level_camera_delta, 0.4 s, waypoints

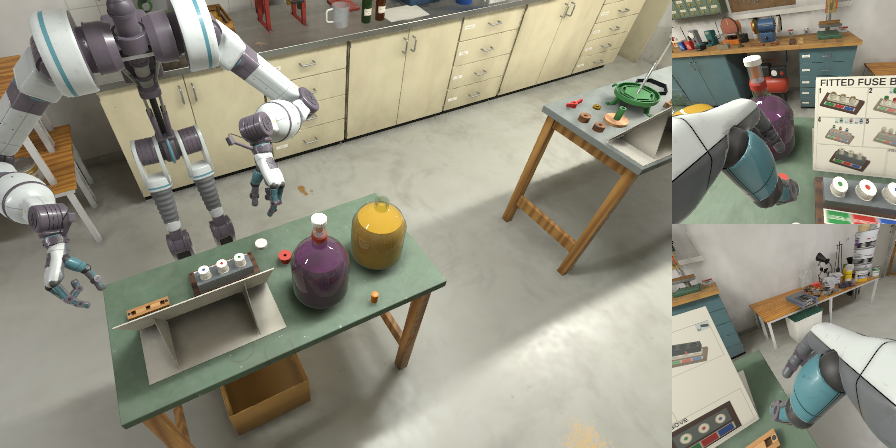R -698 1021 656, 63 75 -20, -30 0 -95, 24, tips 21 27 153, 22 89 155, 8 54 93. L -225 941 941, -26 91 -33, -77 1 64, 30, tips 21 -23 153, 22 -93 155, 8 -54 93. Base. Camera 1185, 1 74 68, 100 -1 0

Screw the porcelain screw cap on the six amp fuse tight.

done
